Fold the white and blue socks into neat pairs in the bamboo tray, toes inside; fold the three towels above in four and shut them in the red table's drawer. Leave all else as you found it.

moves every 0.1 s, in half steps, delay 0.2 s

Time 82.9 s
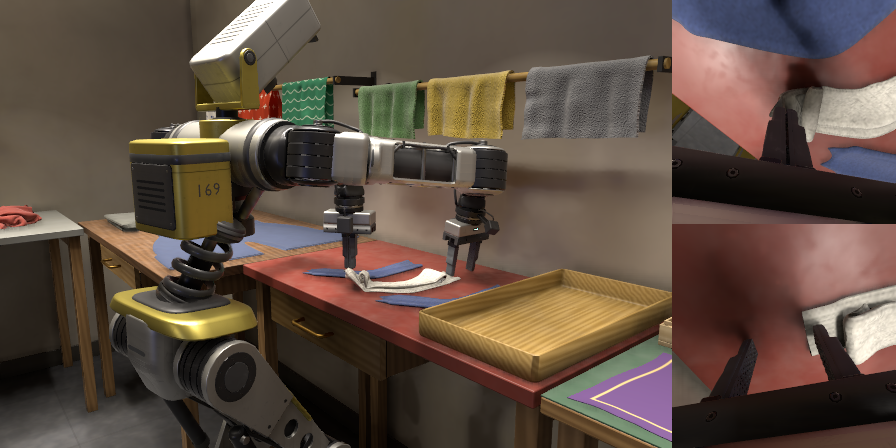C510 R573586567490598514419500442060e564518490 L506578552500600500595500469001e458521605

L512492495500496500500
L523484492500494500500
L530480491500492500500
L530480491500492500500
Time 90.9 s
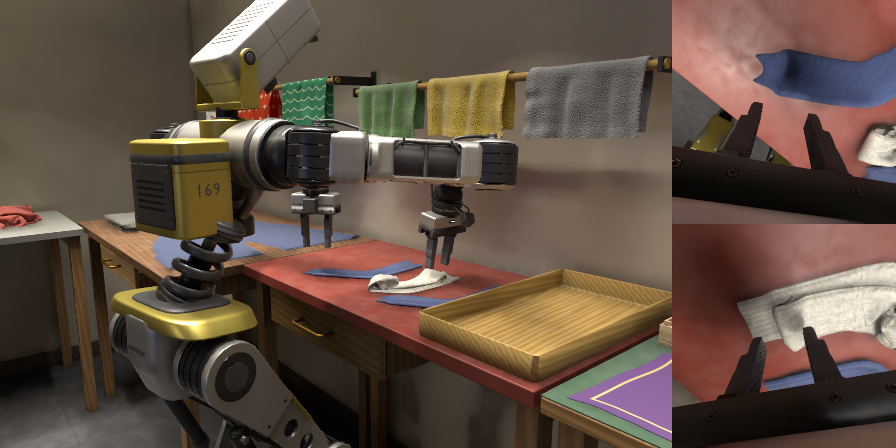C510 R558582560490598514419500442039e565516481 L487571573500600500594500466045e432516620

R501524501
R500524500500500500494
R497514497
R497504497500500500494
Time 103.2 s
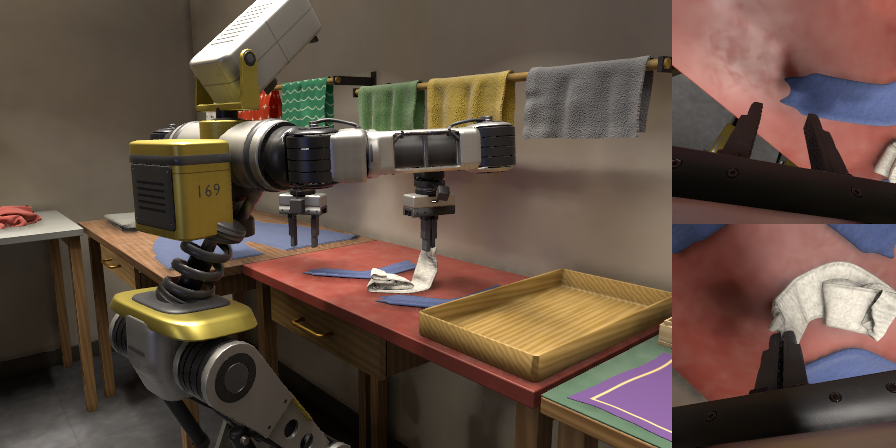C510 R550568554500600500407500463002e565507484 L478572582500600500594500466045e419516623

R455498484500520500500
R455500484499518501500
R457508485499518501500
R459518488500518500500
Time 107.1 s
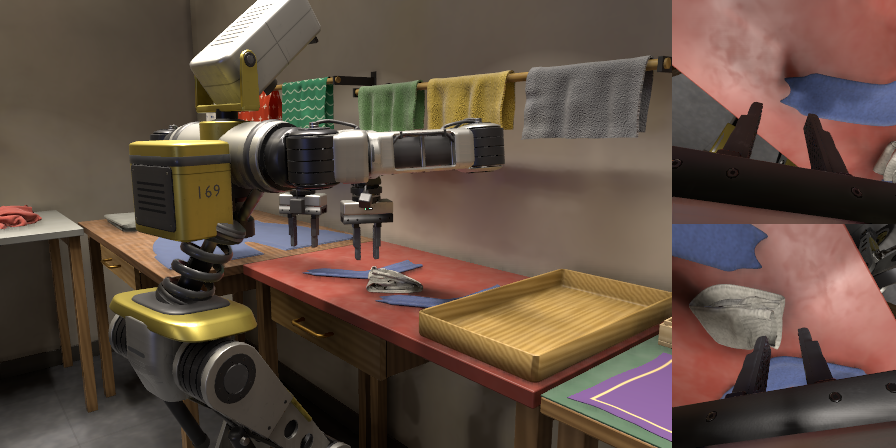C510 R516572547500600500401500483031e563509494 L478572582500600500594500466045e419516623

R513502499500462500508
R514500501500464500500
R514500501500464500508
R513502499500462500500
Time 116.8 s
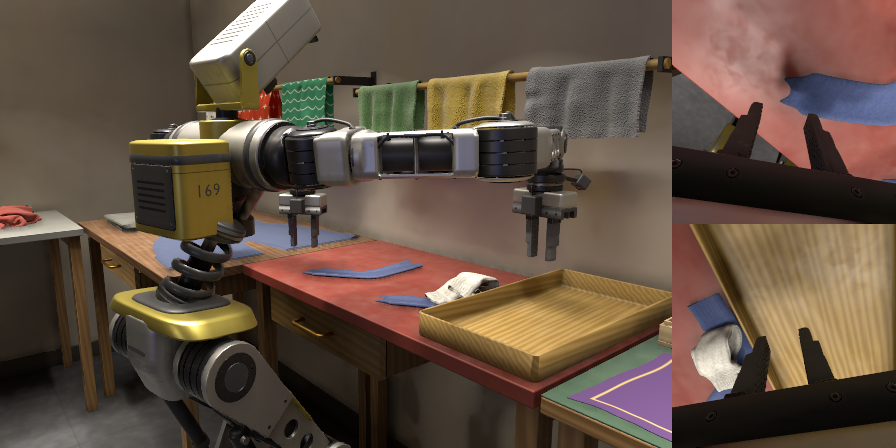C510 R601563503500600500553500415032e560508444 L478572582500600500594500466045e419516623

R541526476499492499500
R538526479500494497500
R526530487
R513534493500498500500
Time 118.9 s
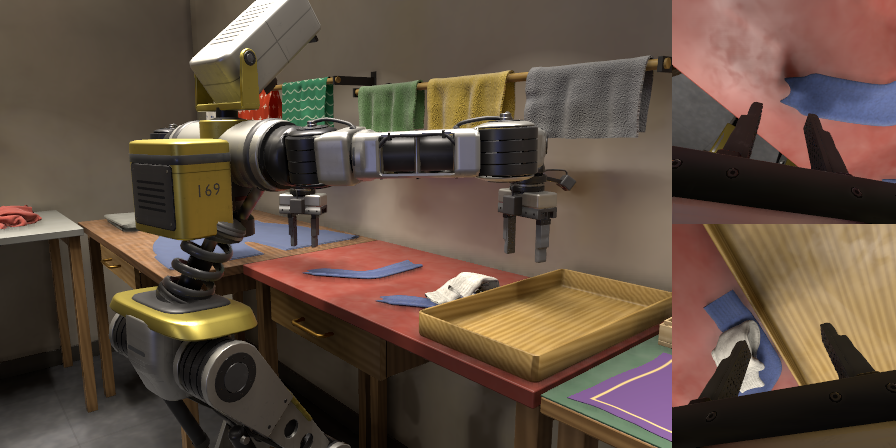C510 R588563513501600500536500407083e561507447 L478572582500600500594500466045e419516623

R437500553499520501500
R441500548500518503500
R463500528501512501500
R487500509
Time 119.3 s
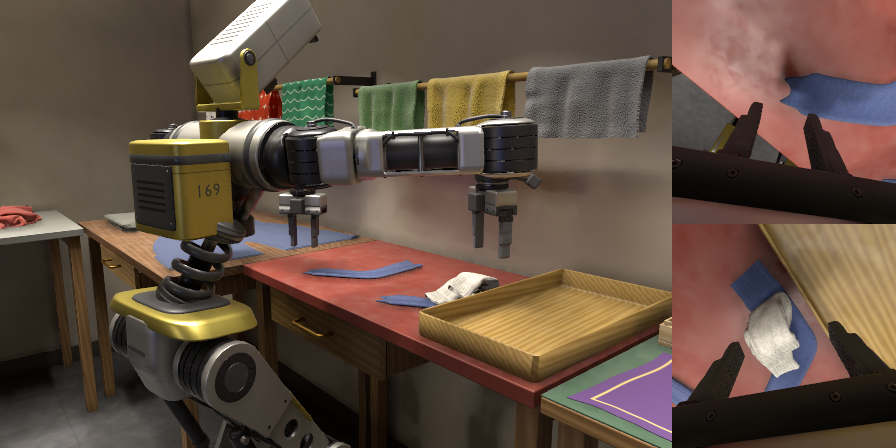C510 R575563524500600499522499402090e563507454 L478572582500600500594500466045e419516623

hold
hold
hold
R500502500
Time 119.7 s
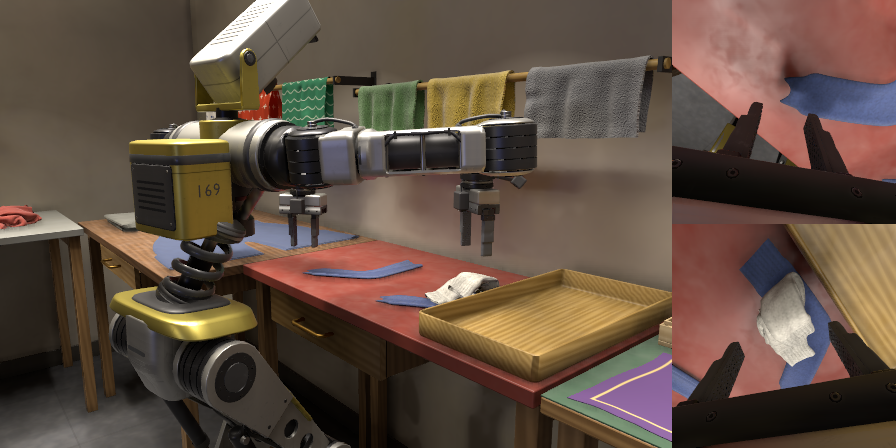C510 R572563527500600500519500402090e564507455 L478572582500600500594500466045e419516623

Re501488501 L500502500e500496500
Re501482501 Le501490499
Re501480501 Le499488499
Re501480501 Le499488499
Re500474503 Le499484499
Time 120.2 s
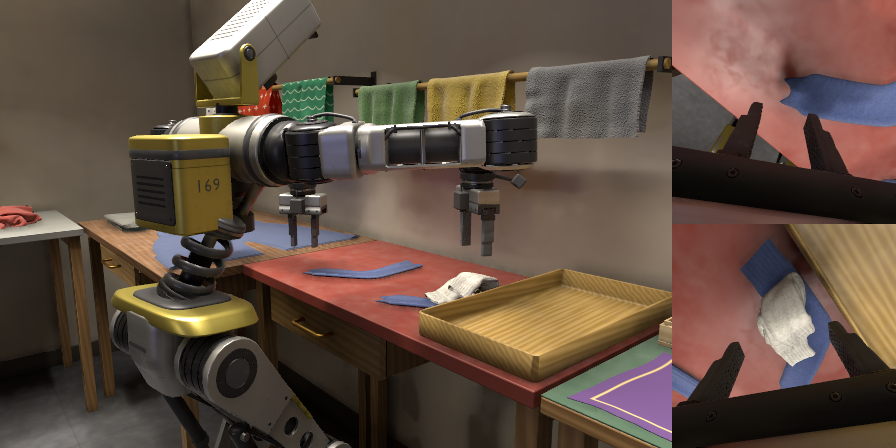C510 R572563527500600500519500402090e564504455 L478572582500600500594500466045e419514622

Re501474504 Le500482497
Re501470504 Le500478497
R500502500e501470504 Le500478497
Re501474504 Le500480497
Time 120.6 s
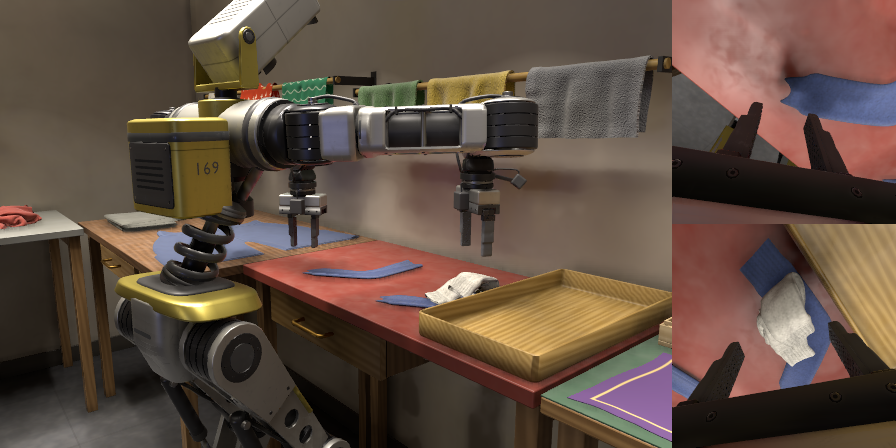C510 R572563527500600500519500402090e564498456 L478572582500600500594500466045e419510622

R500500500e501474504 Le500482497
Re501476504 L500500500e499484496
Re501474507 Le500480494
Re501476507 Le502482496
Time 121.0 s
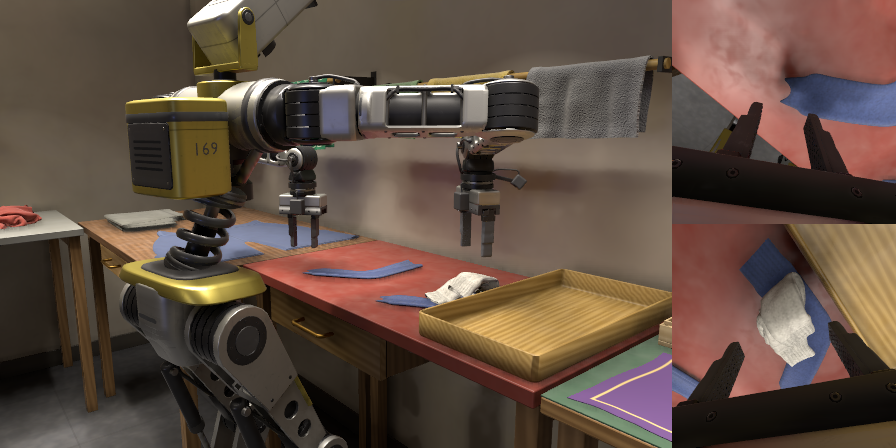C510 R572563527500600500519500402090e564492457 L478572582500600500594500466045e419507621

R500500500e501484504 L500500500e500488497
Re501492501 L500498500e499494499
Le500494500
hold
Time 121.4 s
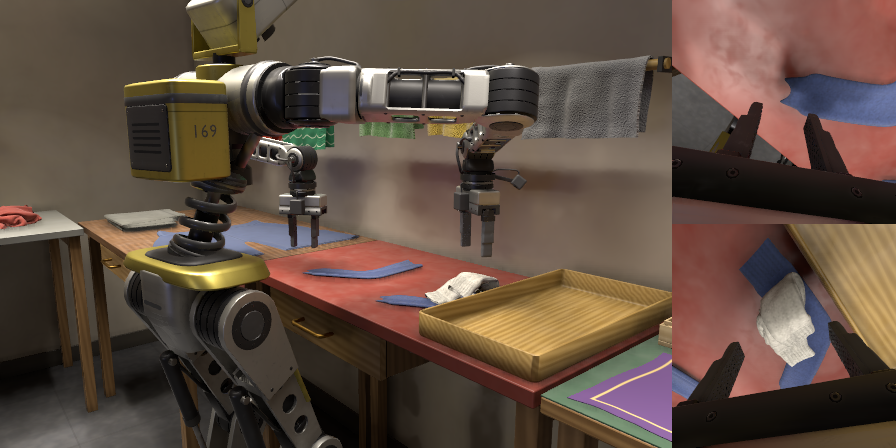C510 R572563527500600500519500402090e564488458 L478572582500600500594500466045e419504620

hold
E496500
E477499
E446498
E412496
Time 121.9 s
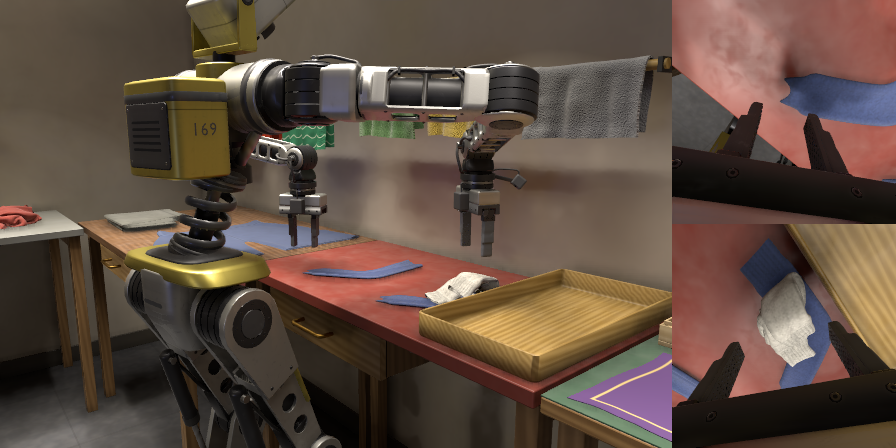C510 R572563527500600500519500402090e564488458 L478572582500600500594500466045e419503621

E388495
E379494
E389495
E417496
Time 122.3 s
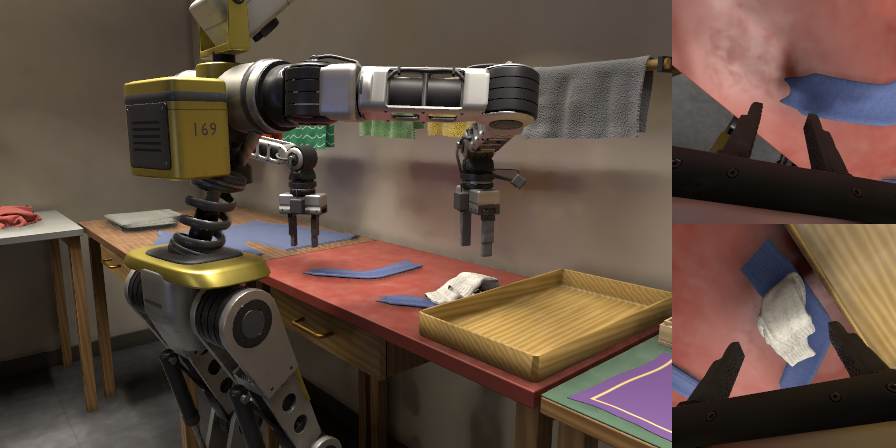C510 R572563527500600500519500402090e564488458 L478572582500600500594500466045e419503621

hold
hold
hold
hold
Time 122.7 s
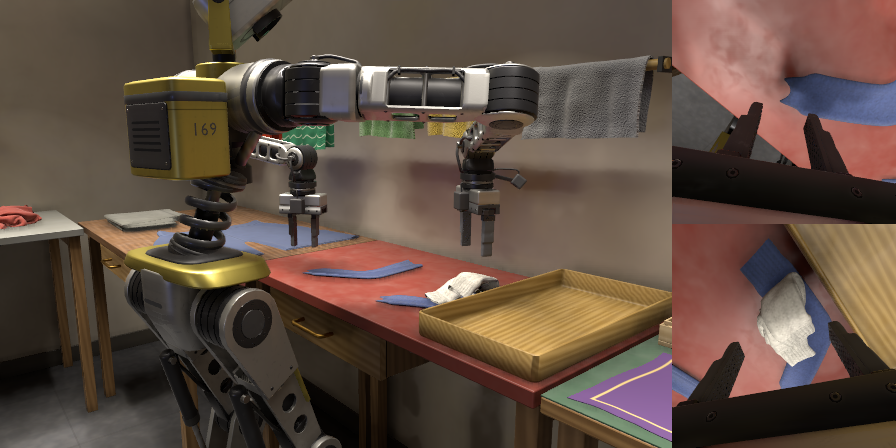C510 R572563527500600500519500402090e564488458 L478572582500600500594500466045e419503621

hold
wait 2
R492504497500514500495
R484508494500528500489
R481510492500534500500
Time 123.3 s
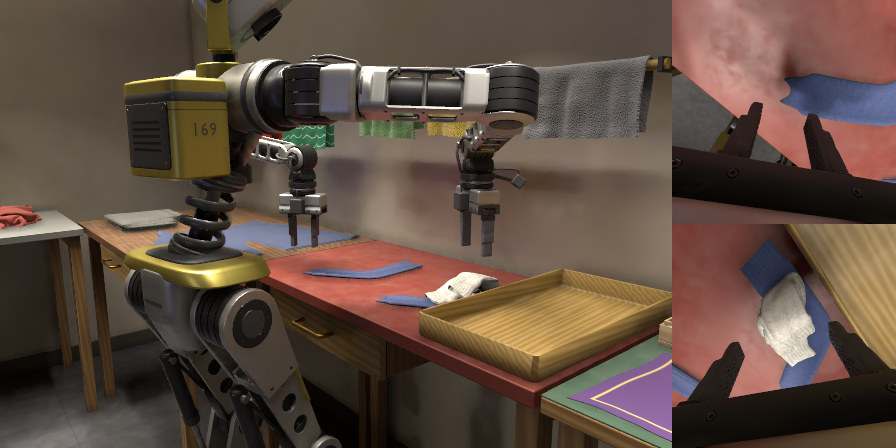C510 R572563527500600500519500402090e564488458 L478572582500600500594500466045e419503621

R481510492500536500494
R482510494500536500500
R480510494500534500495
R480510494500534500500
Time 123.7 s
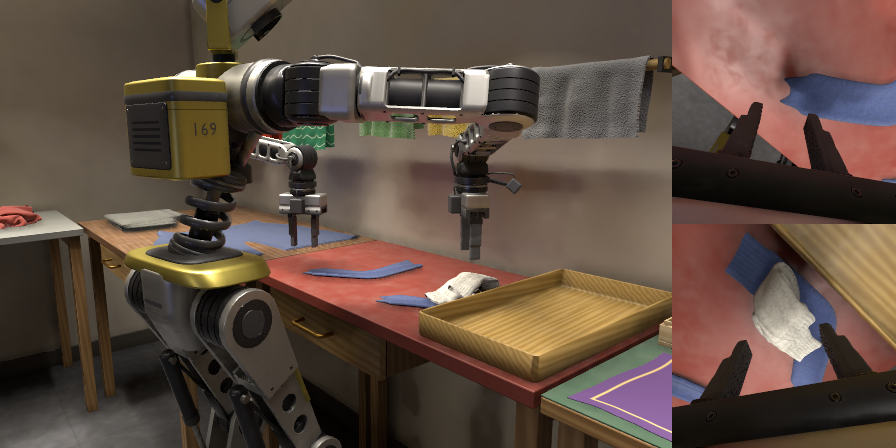C510 R567566525500600500492500400073e564489456 L478572582500600500594500466045e419503621

R480508494500534500494
R482508494500536500500
R483510492500536500494
R481512492500534500500
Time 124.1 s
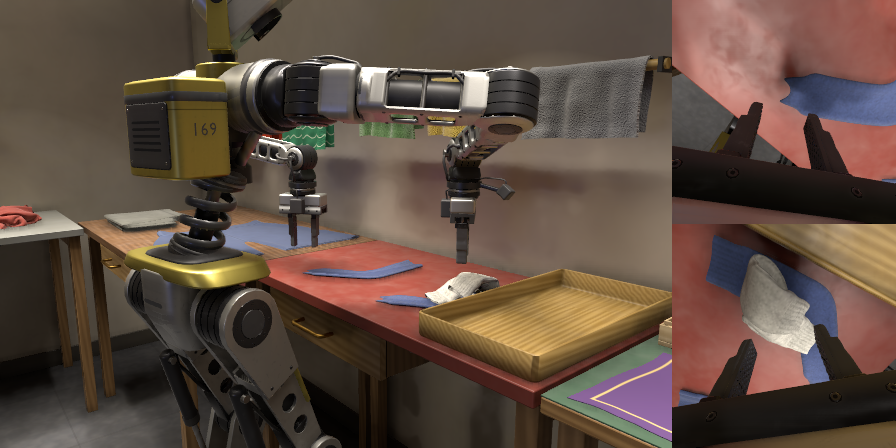C510 R563567524500600500467500406062e564490455 L478572582500600500594500466045e419503621

R480510494500534500495
R480510494500534500500
R480510494500534500494
R481510492500534500500e500498502
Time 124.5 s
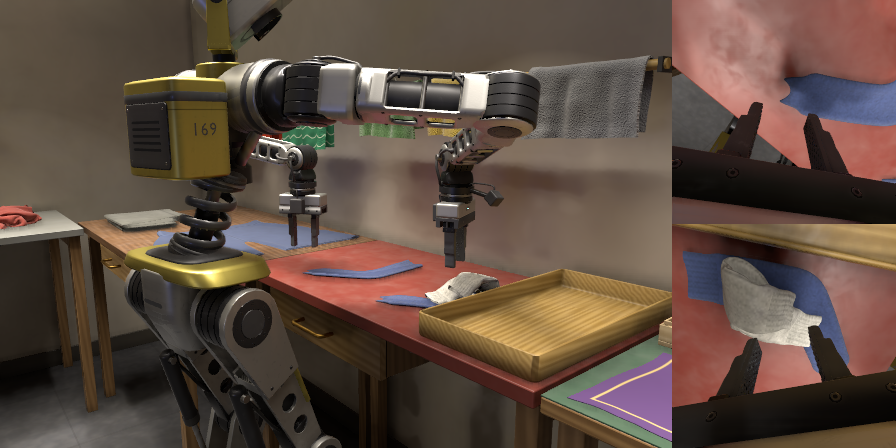C510 R560569523500600500446500416051e563491454 L478572582500600500594500466045e419503621

R483510492500536500500
R480516494500534500500
R479524494500532502496
R480526494500530500500
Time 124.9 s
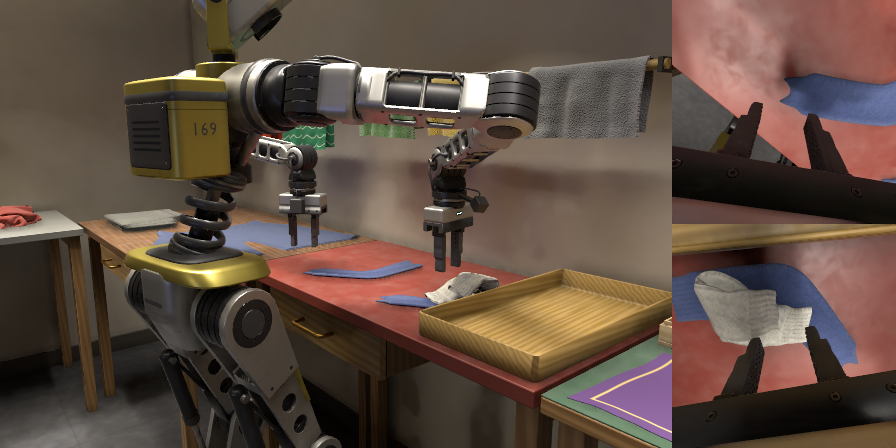C510 R555572521500600500424500435045e563492454 L478572582500600500594500466045e419503621

R479526492500530500497
R479526492500530500500
R480526494500530500500
R488516497500518500500
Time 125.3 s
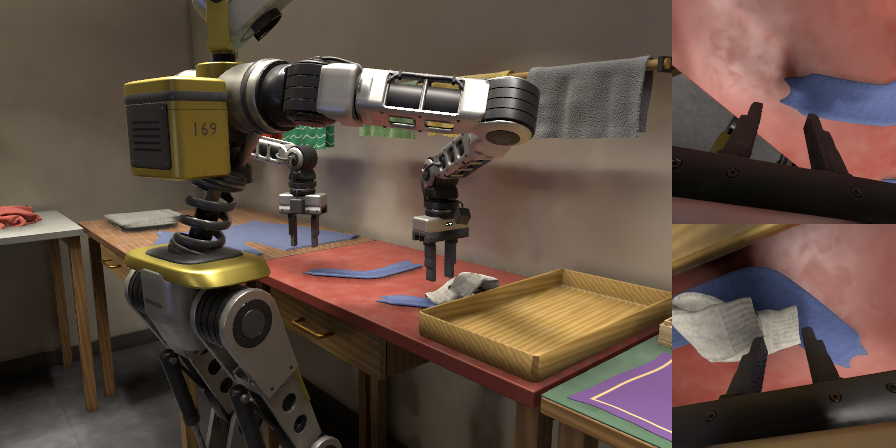C510 R551578519500600500411500454038e563495454 L478572582500600500594500466045e419503621

R496506498500506500500
hold
R500500500
hold
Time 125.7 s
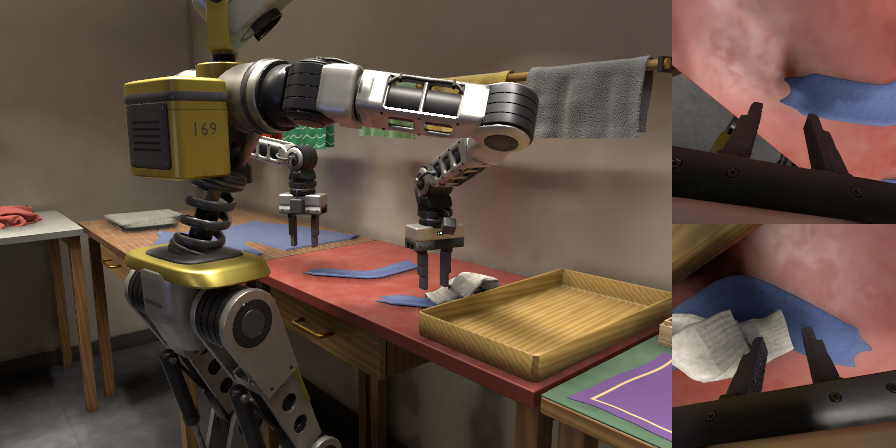C510 R549581519500600500407500464038e563496455 L478572582500600500594500466045e419503621

R500508502500496500500
R502516502500490500500
R502522502500488500500
R500520504500490500500
R500520504500490500500
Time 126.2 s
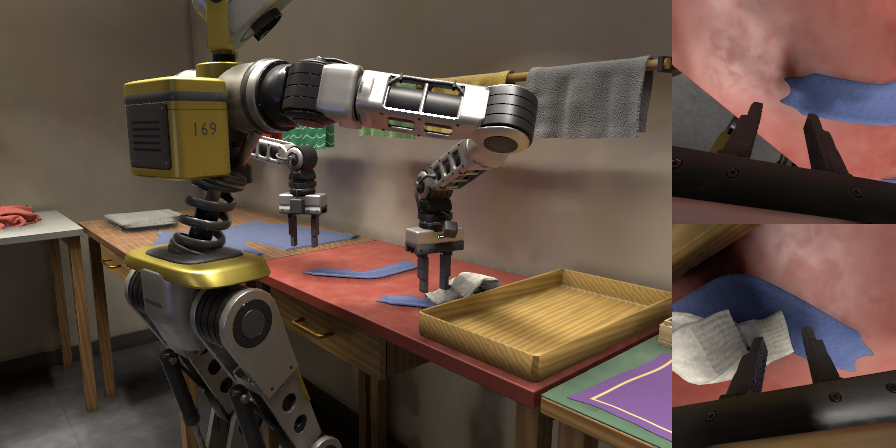C510 R549583519500600500409500459038e563497456 L478572582500600500594500466045e419503621

R502518504500490500494
R502512502
R504504502500498500488
R504500502
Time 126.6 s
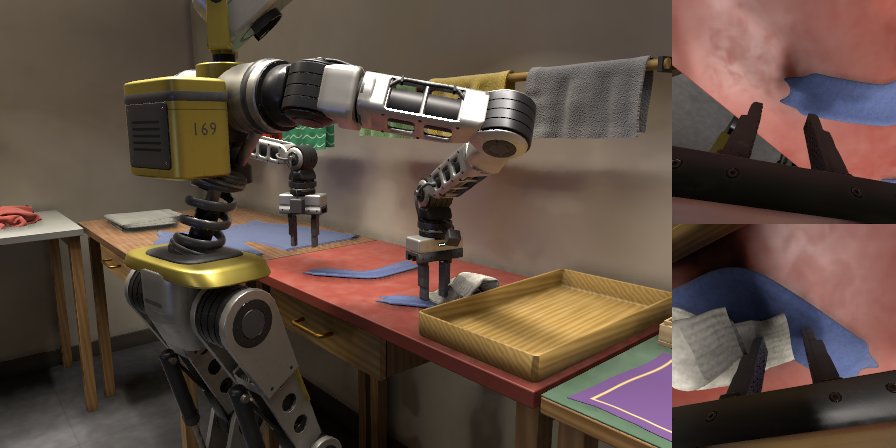C510 R549587520500600499412500453032e563499458 L478572582500600500594500466045e419503621

R506500503502500500493
R506500503
R504500500500500500494
R504500502
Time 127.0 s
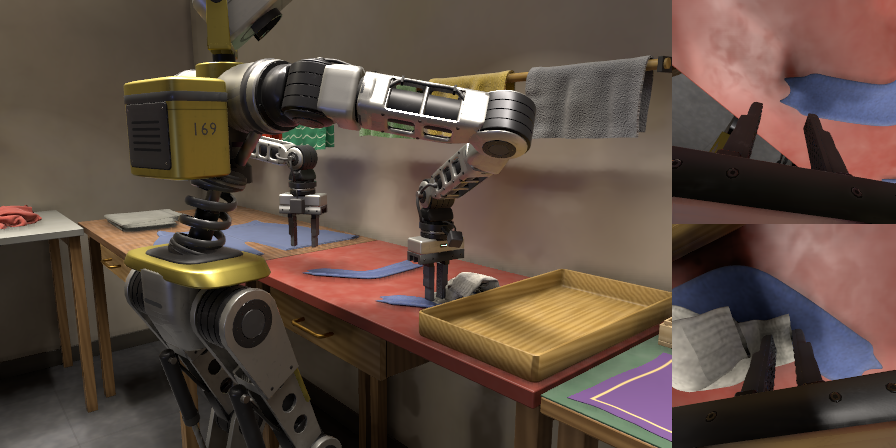C510 R550587520500600500412500453019e563499458 L478572582500600500594500466045e419503621

R504500502500500500496
R504500502
R506500503500500500495
hold
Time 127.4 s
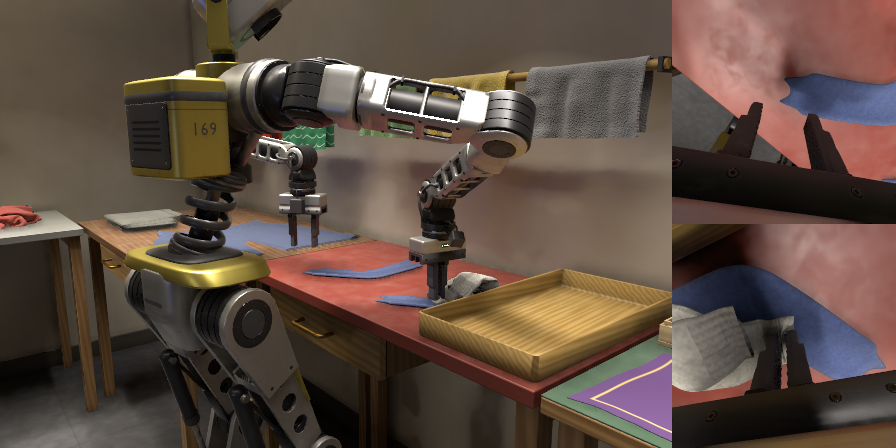C510 R551587521500600500412500453007e563499458 L478572582500600500594500466045e419503621

R504500502
hold
R502496500
R504484502
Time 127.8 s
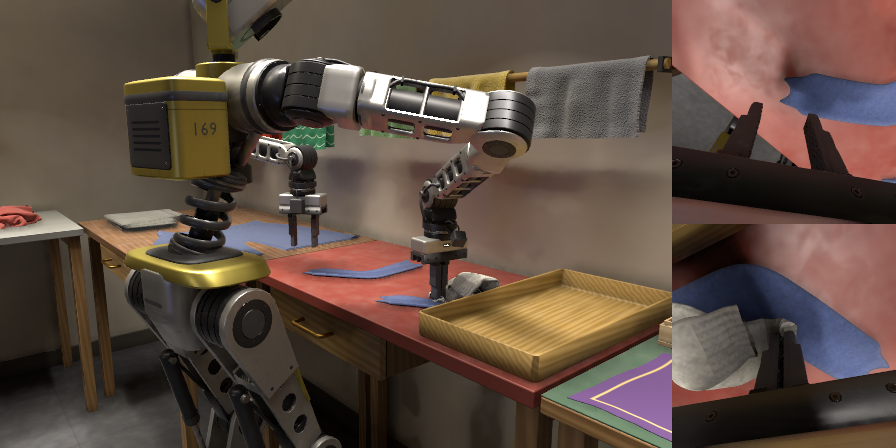C510 R552587521500600500412500453002e563499458 L478572582500600500594500466045e419503621

R506472503
R508464503
R510462505
R515454508500498498500
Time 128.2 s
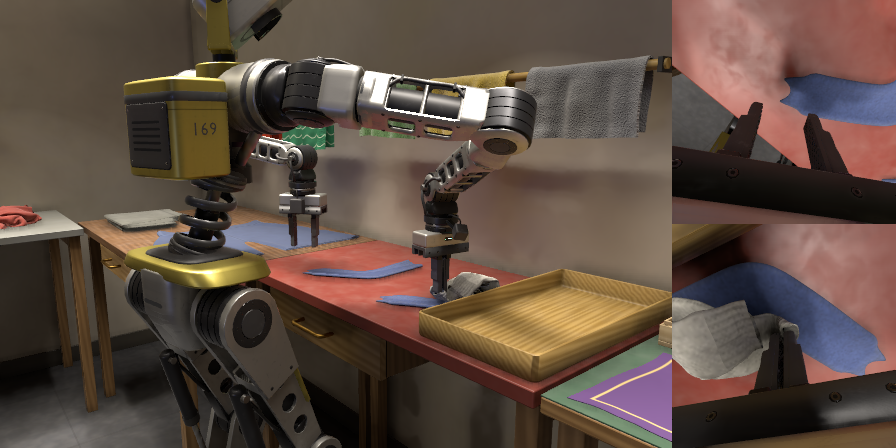C510 R553583522500600500412500453002e563497458 L478572582500600500594500466045e419503621

R523446510503496494500
R525442513503496494500e501476490
R523446512503496494500e503472494
R515468508502496496500e501484494
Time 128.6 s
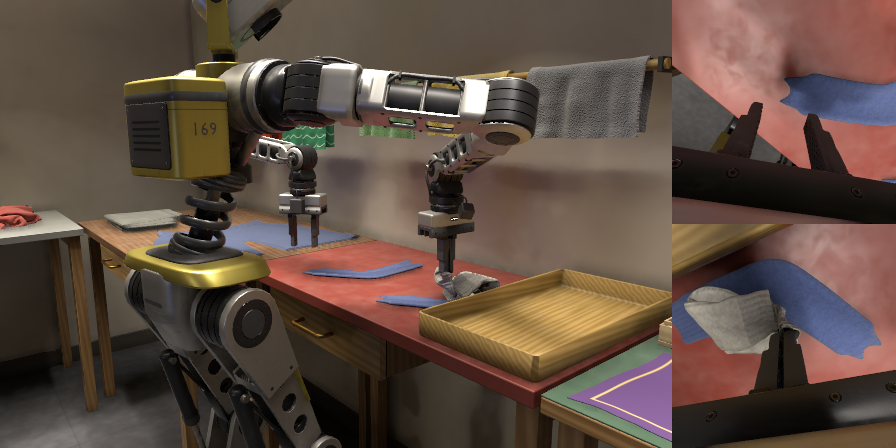C510 R557571524503600502413503451002e563493455 L478572582500600500594500466045e419503621

R506488501
hold
R500502500
hold
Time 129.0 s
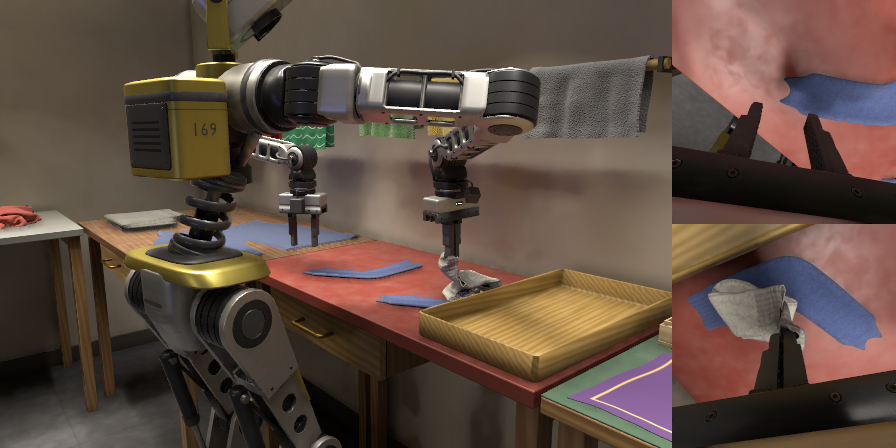C510 R559567525504600503414505450002e563490454 L478572582500600500594500466045e419503621

hold
R514478505502498498500
R529454511503496494500
R535444513503494492500
R535446514505494492500
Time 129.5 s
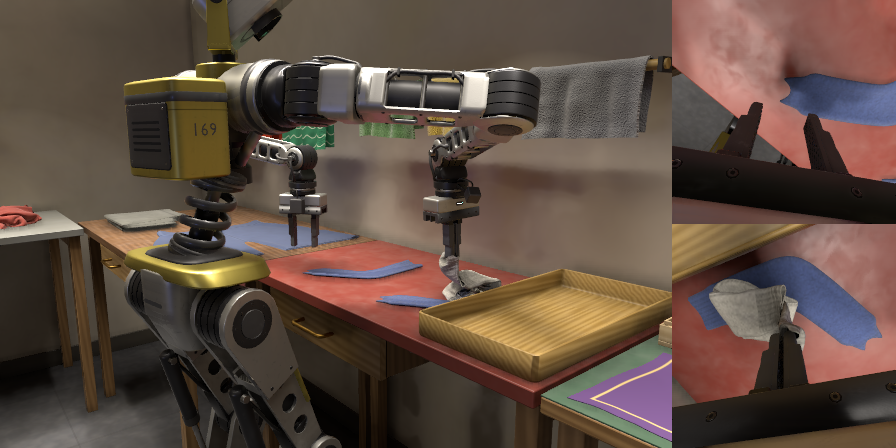C510 R560565525505600503414506449002e563490454 L478572582500600500594500466045e419503621

R535446512505494494500
R533444511505494494500
R518438506505492492500
R504430500505490490500
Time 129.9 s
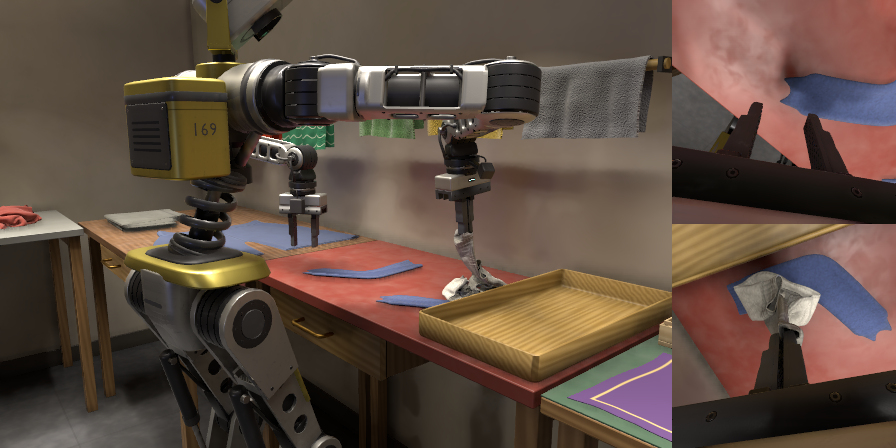C510 R568552528510599507417512445002e563486453 L478572582500600500594500466045e419503621

R496426496505490492500
R494428495505492492500
R494428497507492493500
R494426497507490493500e493478487
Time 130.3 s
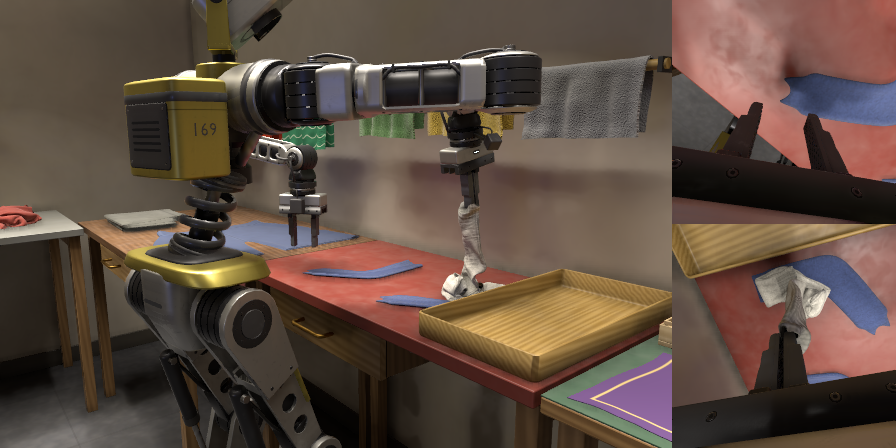C510 R569537528515598512422519441002e562483449 L478572582500600500594500466045e419503621

R496426496505490494500
R496428498505490494500
R496428498505490492500
R496426498507490493500
